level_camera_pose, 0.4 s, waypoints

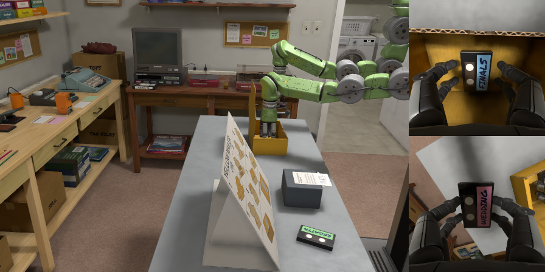R 357 518 1606, 0 100 0, -45 0 -89, 52, tips 19 -34 146, 18 34 146, -18 34 146, -18 -34 146. L 279 615 1386, 0 100 0, -3 0 -100, 73, tips 19 44 146, 18 -44 146, -18 -44 146, -18 44 146. Base. Camera 1522, 0 40 92, 100 -1 0
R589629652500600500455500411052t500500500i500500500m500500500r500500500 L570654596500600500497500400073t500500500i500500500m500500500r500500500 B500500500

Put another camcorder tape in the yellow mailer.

R588629649500600500457500410037t500517496i499475492m499475492r499526493 L570635595500600500502500400080t500505500i500495500m500494500r500506500
